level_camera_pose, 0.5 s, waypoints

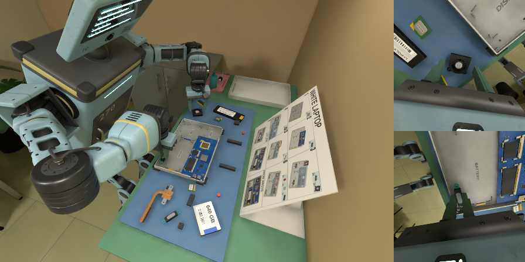R -131 605 468, 0 100 0, 94 0 -33, 14. L 8 594 766, 0 100 4, -99 0 -16, 66. Base. Camera 646, 0 71 71, 100 -1 0
R467651367500600500594500467014 L502649442500600504401500484066 B500500500

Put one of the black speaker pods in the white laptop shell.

R467654367500600500594500467007
